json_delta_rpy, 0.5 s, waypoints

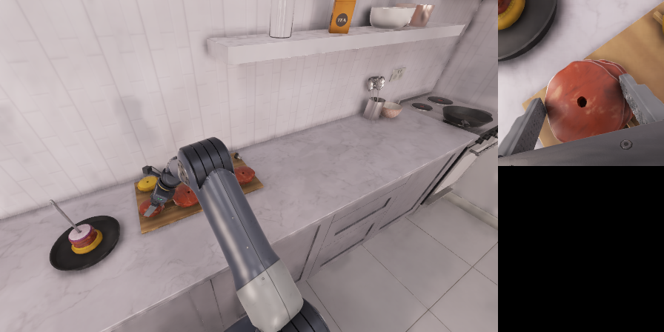R 676 213 63, 22 60 -77, 94 -35 -1, 82. Base. Camera 18 115 701, 69 -36 -63, -46 -89 0

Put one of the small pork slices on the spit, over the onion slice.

{"arm": {"position": {"x": -2.3, "y": 27.1, "z": 108.9}, "rotation": {"roll": 0.0, "pitch": -0.1, "yaw": 0.0}, "grip": 0.74}, "base": {"forward": -0.1, "left": 0.2, "turn_left": 0.0}}
